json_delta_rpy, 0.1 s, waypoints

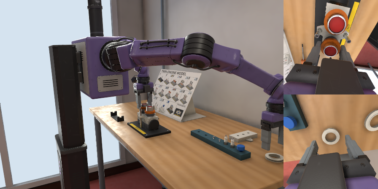R 523 -557 58, 0 0 -100, 100 -2 0, 78. L 283 13 119, 1 0 -100, -100 2 -1, 53. Base. Camera -248 -1070 416, 42 89 -19, 90 -44 -4

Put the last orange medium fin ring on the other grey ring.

{"right": {"position": {"x": -0.1, "y": 0.1, "z": 0.1}, "rotation": {"roll": 0.0, "pitch": 0.1, "yaw": -0.3}}, "left": {"position": {"x": -0.2, "y": 0.0, "z": -9.2}, "rotation": {"roll": 0.0, "pitch": 0.2, "yaw": -0.1}, "grip": 0.45}, "base": {"forward": -0.4, "left": 0.0, "turn_left": 0.0}}
